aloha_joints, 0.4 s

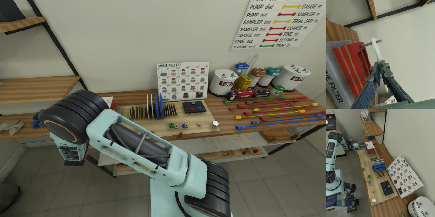R joints -63 55 7 99 -113 85 63, 495 463 160, 100 -1 0, 0 0 100, 4. Torso joints 352. Base. Camera -1 124 638, 68 -9 -73, -14 -99 0
[-1.092, 0.955, 0.131, 1.727, -1.971, 1.485, 1.101, 0.03, 0.352, 0.000, 0.000, 0.000]

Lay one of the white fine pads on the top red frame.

[-1.094, 0.981, 0.128, 1.716, -1.974, 1.487, 1.114, 0.00, 0.352, 0.000, 0.000, 0.000]
